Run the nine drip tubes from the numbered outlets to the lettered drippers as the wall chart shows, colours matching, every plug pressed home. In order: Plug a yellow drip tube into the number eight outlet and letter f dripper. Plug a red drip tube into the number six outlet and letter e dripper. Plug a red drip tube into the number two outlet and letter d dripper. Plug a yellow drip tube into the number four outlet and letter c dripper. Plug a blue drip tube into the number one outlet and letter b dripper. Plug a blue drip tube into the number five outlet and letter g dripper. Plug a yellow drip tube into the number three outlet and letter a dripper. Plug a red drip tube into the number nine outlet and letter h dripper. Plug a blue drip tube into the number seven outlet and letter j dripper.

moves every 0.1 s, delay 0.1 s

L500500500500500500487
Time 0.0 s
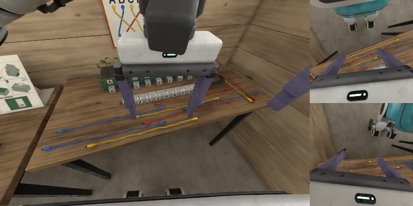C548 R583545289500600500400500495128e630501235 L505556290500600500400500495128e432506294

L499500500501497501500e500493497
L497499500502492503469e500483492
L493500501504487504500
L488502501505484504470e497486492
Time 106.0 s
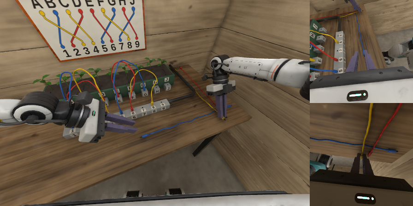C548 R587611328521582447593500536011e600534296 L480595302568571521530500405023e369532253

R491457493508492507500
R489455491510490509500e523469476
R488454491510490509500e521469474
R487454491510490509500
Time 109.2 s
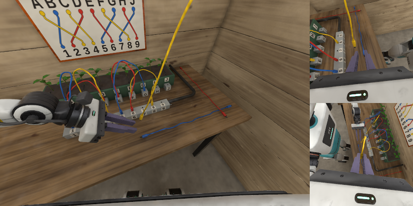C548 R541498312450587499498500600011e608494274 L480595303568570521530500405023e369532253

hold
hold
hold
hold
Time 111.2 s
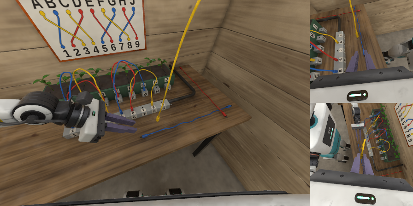C548 R541498312450587499498500600011e608494274 L480595303568570521530500405023e369532253

hold
hold
hold
hold
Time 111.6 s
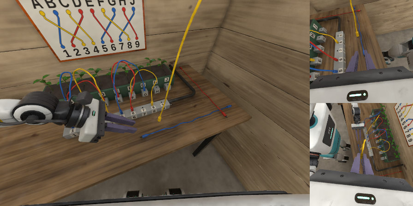C548 R541498312450587499498500600011e608494274 L480595303568570521530500405023e369532253

hold
hold
hold
hold
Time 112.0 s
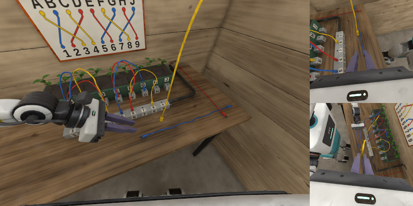C548 R541498312450587499498500600011e608494274 L480595303568570521530500405023e369532253

hold
hold
hold
hold
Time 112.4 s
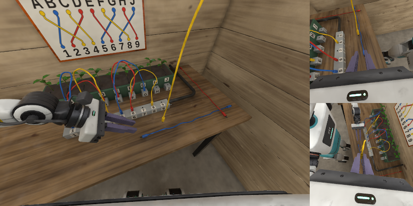C548 R541498312450587499498500600011e608494274 L480595303568570521530500405023e369532253

hold
hold
hold
hold
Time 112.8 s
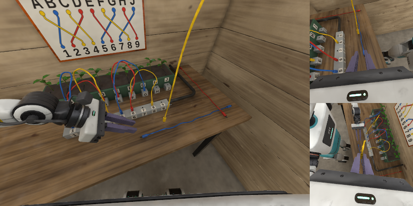C548 R541498312450587499498500600011e608494274 L480595303568570521530500405023e369532253

hold
hold
hold
hold
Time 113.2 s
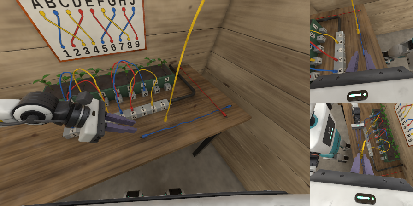C548 R541498312450587499498500600011e608494274 L480595303568570521530500405023e369532253

hold
hold
hold
hold
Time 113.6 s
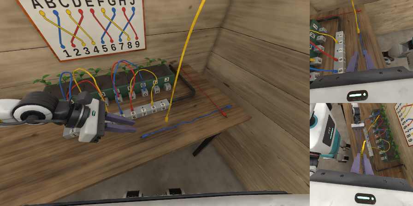C548 R541498312450587499498500600011e608494274 L480595303568570521530500405023e369532253

hold
hold
hold
hold
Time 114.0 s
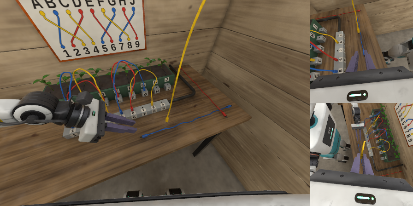C548 R541498312450587499498500600011e608494274 L480595303568570521530500405023e369532253

L510500504
L522501507e513492527
L529502509500501501500
R500500500 L533502511
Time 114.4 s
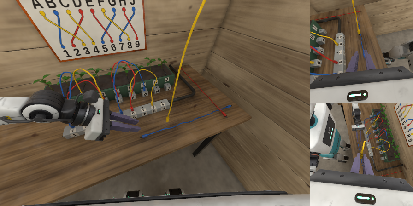C548 R541498312451587499498500600011e608494274 L485595304568570521530500404023e372531260

L534502512
L533502511501500501500
L529501509
L522501507
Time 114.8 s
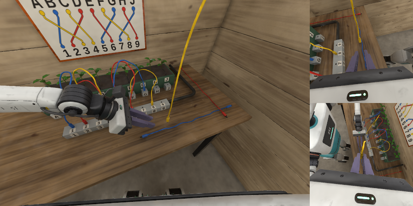C548 R541497312451587499498500600011e608494274 L500595309567572520529501404023e384529276

L512501505
L504500502
hold
hold
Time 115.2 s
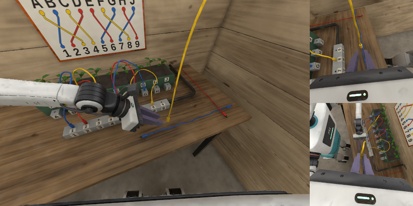C548 R541497312450587499498500600011e608494274 L506596311566572521529501404023e390529282

hold
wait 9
L510503503499499499500e510500508
L520506505498499498500e516503514
L521507505e517507514
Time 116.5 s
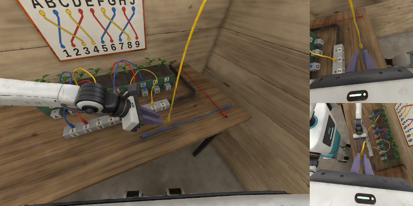C548 R541498312451587499498500600011e608494274 L508596312567571521529501404023e391530283

L517504505e514506511
L509502503e508502506
Le503499502
L500500500
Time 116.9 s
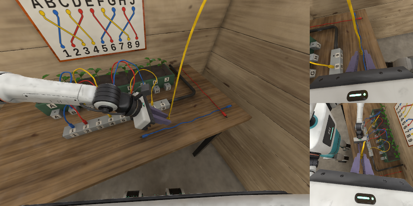C548 R541498312450587499498500600011e608494274 L515598314568571520529499404023e397531288

L500500500500500500477
hold
hold
hold
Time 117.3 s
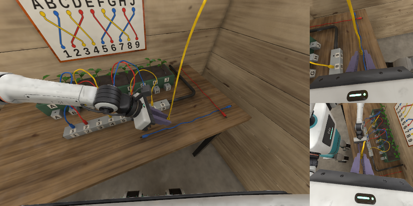C548 R541498312450587499498500600011e609495274 L515599314568571520529499404017e398532288

hold
hold
R495506498501502502500 L495484499498500499500
R489514496502505503500 L488469498497500499500
R483521494502506504500 L479461496497500499500
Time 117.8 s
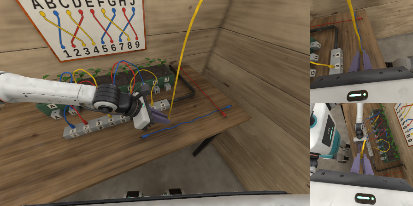C548 R540499311450586500500499600011e610495273 L514596314568571519530498405012e396530287

R477526494501505504500 L472459496497500499500
R472528494501504504500 L468459497497500499500
R470527494501504503500 L465462498497500500500
R468525494501504503500e502504499 L462464499497499500500
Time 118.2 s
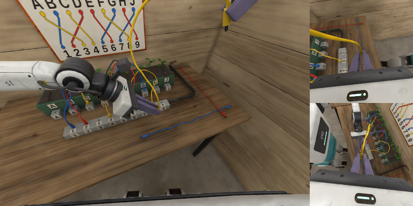C548 R530510309445583507508497600011e616501272 L502579312569570517530493405012e385524276

R467524495501504503500 L459466500
R466522496501503503500 L457468502498499500500
R465521496501503503500 L457470503e483498470
R464521497501503503500 L455472504499499501500
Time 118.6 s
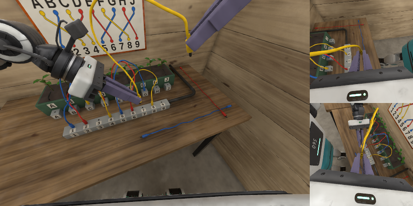C548 R515521306443581511514496599011e615502273 L484563312569570516532490406012e374524262

R464520498501503503500 L454474505499499501500
R463519499501503503500 L453477506498499500500
R463518499501503503500e482490510 L452479507498498500500
R463517500501503503500 L450480507499498501500
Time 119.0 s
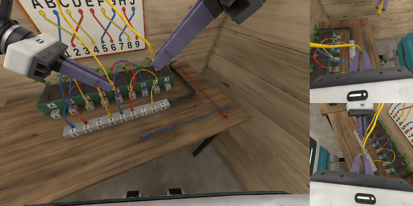C548 R499530305440579515519495598011e609500278 L464551314569571516533489406012e369525250

R463516501501503503500 L450482507500498501500
R463516501501503503500 L449485509499498501500
R462516502501504503500 L448488510499498501500
R462516504501504503500 L448491510500497501500
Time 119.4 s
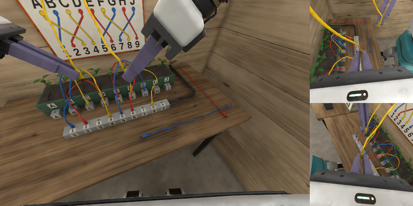C548 R482537305438576519523495597011e598495284 L442542317569571517536488407012e367526244

R462516505501503503500e467489508 L447495510500497501500
R462516506501503504500e466489507 L446499511499497501500e500498497
R462517507502504504500e465492507 L447502512500496502500
R463518508502504504500 L448507512500495502500
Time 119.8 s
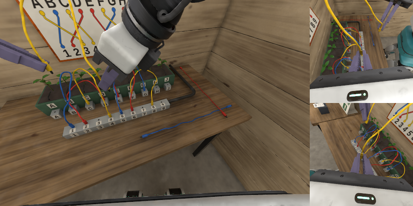C548 R465545306436573522528495596011e584491288 L419539321568571519539488409012e366527242

R464520509501504504500 L448513511500495502500
R466522510501505504500 L449519511501495502500
R468524511502505504500 L452526511501495502500
R471527512502505504500 L457533509501494502500
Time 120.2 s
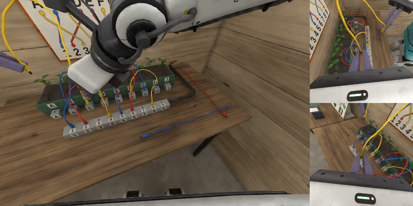C548 R449554310433569528534496594011e567490291 L397544325565571525545489411012e366527242

R475530513501505505500 L462538508502494502500
R479532513501504505500 L468543507502494502500
R483534513501504505500 L474547505502493501500
R487536511501505505500e485536517 L480549503503493501500
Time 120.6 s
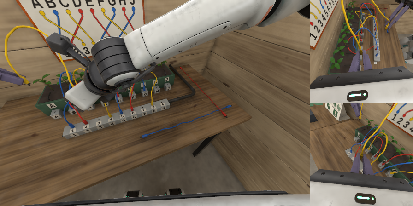C548 R437568314431565533540497591011e554497296 L380560329562572532553493415012e365531240

R490537509501505504500 L485550501503493502500
R493538507501504504500 L490551500503492502500
R496540506501503504500e496547513 L494551500503493501500
R498535504501502503500e499540509 L496544500503495501500
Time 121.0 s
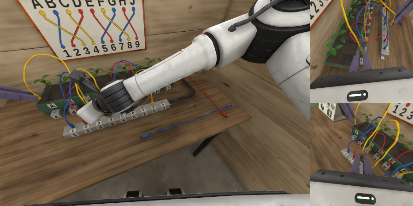C548 R433585318429560538547499589011e549515303 L373583330556571542562497421012e364536232

R499527502501502502500e499529505 L498533500502497501500
R501516502 L499518499
R500506500 L500506499
R500501500 L500501500
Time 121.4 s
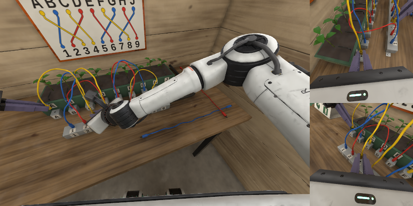C548 R432597319428557540549500587011e548528305 L372598330554571546566500424012e363538229

hold
hold
hold
hold
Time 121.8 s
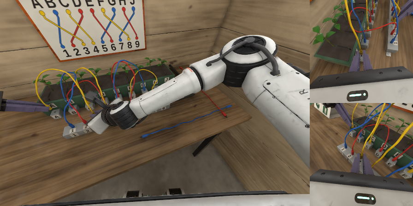C548 R432597319429557540549500587011e548528305 L372598330553571546566500424012e363538229

R501505500 L499504502
R502510500 L499509503
R501511501 L499511502
R500511500 L499511500
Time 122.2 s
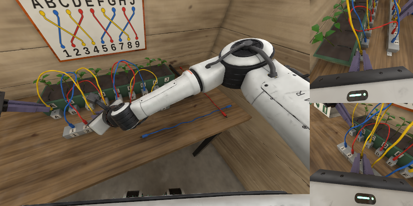C548 R432599319429557540549500587011e548530306 L371600330553571546565500424012e363538231

R501513499 L499513499
R502515499 L499515499
R503518499e500510501 L497517498
R503519498 L497519497
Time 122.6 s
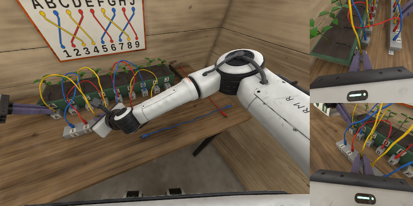C548 R432603320428556541549499587011e548536307 L371604331554570547566500424012e363539232

R503519499497500497500 L497519498
R501517500 L498514499
R500510500 L499509499
R500505500 L499504500
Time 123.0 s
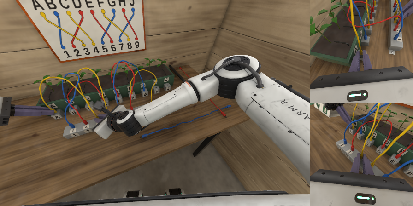C548 R432605320427554541549499587011e548538307 L371606331554569548566501425012e363540233

R500504500 L499503500
hold
hold
R500504500499500499512 L499503500499499501512
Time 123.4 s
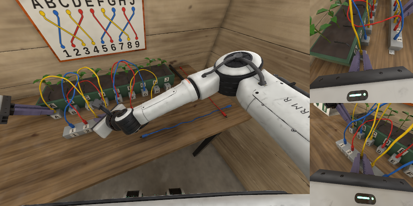C548 R432604319428556540549500587011e548536306 L371605331554570547565500424012e363539232

hold
hold
hold
hold
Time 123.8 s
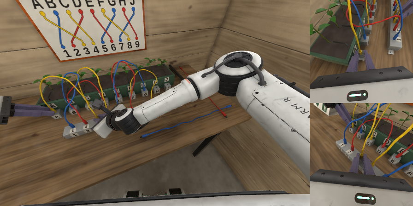C548 R432605319428557540549500587023e548536306 L372605330554571546566500424023e363539232

hold
R504496498 L494497499
R513488494 L488487494500499500500
R519481491498501499500e515479501 L486471491500501500500
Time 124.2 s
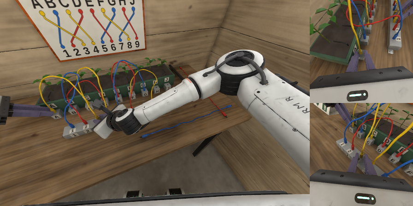C548 R434604318428557540549500587023e549535306 L371605329554571546565499424024e364539231

R520481490495503496500e508468498 L491457492499503499500
R521483491493504494500e505462495 L497451494498505499500
R523484492492505493500e507462493 L502449495497506499500
R527484494491505492500 L507447495497507499500e502490514
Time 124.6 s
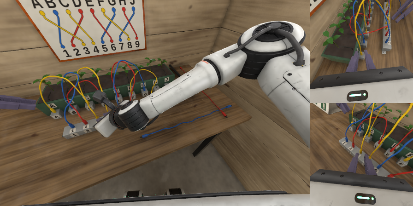C548 R444596314434564538553504585023e554523305 L367585326557571542561497421024e364537230

R532486495490505491500 L512448494497507498500e503488514
R536486496489506491500 L519451494497507498500e503489512
R540487496489506491500 L525455493497507499500e502492510
R544487498489506491500 L532458492498507499500e502491505
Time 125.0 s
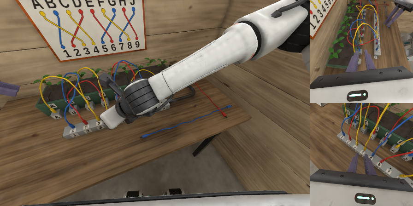C548 R458589312446578533561509579023e561507301 L374563323562571532553492415024e364533235

R549488500489506490500 L539464491498507498500
R551490501489506490500 L544472491499506498500
R552491503489506491500 L548480491499505498500
R553492504489505492500 L550486491499505498500
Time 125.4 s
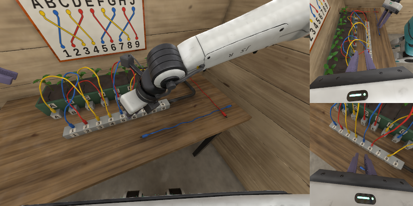C548 R480584312460589524569512571023e576499296 L392548319566571525544490411024e364530236

R554494506489505492500 L552491491499505498500
R554496508490505491500 L553497491500504499500
R553497508491505491500 L553503491500504499500
R553499509491505492500 L552507492500504498500
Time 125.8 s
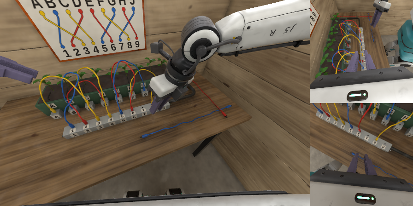C548 R504581315472595512576514564023e593501291 L415545315568571519538489408024e364530235

R554500510490505492500 L552511493500503498500
R554502511490505492500e520506489 L551515493500503499500
R554504512491505492500e517505490 L549518492501503499500
R554505512491505492500e515507492 L548522492501502499500
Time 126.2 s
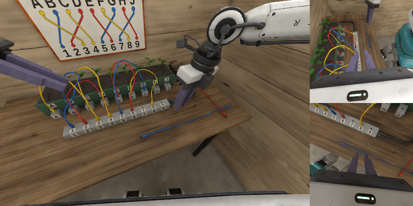C548 R530581320484599498583514555023e606505285 L440551311569570516533488406024e364531237

R554507511491505492500e513509494 L546525493501502499500
R553510512491504492500e510509496 L543527494502502499500e502498510
R553512513491504492500e506508499 L541529494502502500500
R552513513491505492500 L537530494502501500500
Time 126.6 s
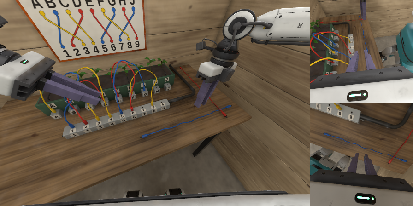C548 R551584324493599487587513548023e610509283 L458562308570570515531490405024e365531240

R551516512491505492500 L534532494502501500500
R550519512491505492500 L530533494502501500500
R549521512490505491500 L527534494502500500500
R547524511489505490500 L523535495503500501500
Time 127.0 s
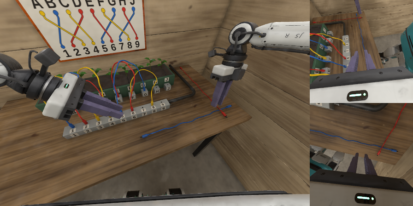C548 R576593330503595470592509538023e610515286 L474578305569570516529493405024e367532248

R543527510489505490500 L518536495504500501500
R536528509490505491500 L512533495504500501500
R526526507491505492500 L507527496503500501500e502503506
R516519504494503494500 L503518498502499501500
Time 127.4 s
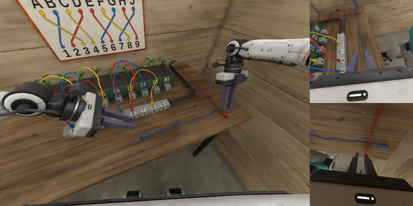C548 R591603333511589456595503530023e604522292 L480591303568570519529498404024e369534252

R507510502 L501508500
R502503501500500498500 L500502500
hold
hold
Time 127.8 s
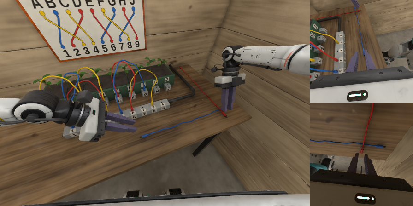C548 R593607334514586452596500528023e599527296 L480594303568571521530500405024e369535254

hold
hold
R500509499
R501519499501501500500e500506501
R501521499e498507503 L500500500
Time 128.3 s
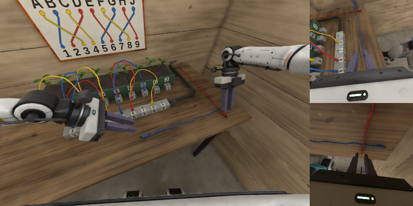C548 R594608334514587452596500529023e599528297 L480594303568571521530500405024e369535254

R500517500
R500510500500500500500
hold
hold
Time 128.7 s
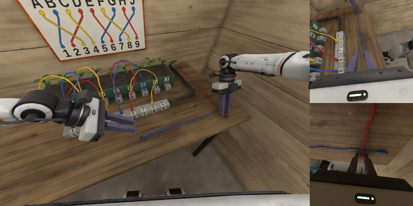C548 R594615334514587452596500528023e598530297 L480594303568571521530500405024e369535254

R500502500500500500477
hold
hold
hold
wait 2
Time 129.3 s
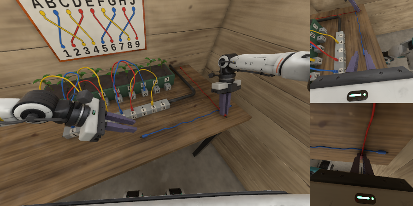C548 R594615334514587452596500528011e598530298 L480594303568571521530500405024e369535254

hold
hold
R501492500
R501480500501499500500
R497468497504496503500
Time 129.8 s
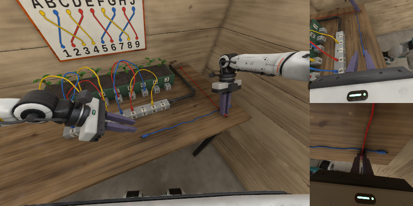C548 R594614334514587452596500528011e599530297 L480594303568571521530500405024e369535253

R494461493506494505500
R491457491508491507500
R489456490510489508500
R489455490511489508500
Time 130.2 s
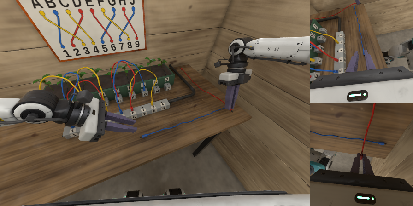C548 R591598331512592462593503537011e608518288 L480594303568571521530500405024e369535253

R488455490510489509500e522482469
R488455489510488509500e519485470
R488455489511488509500
R488455489511488508500
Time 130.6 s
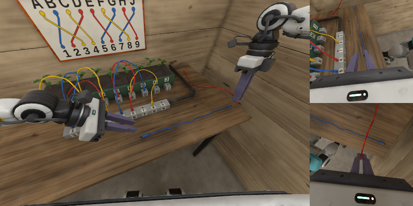C548 R586578327505598481584506554011e619510274 L480594303568571521530500405024e369535253

R488455490510488508500
R486455490510488509500
R484455490509488509500
R483456491509487509500e504493486
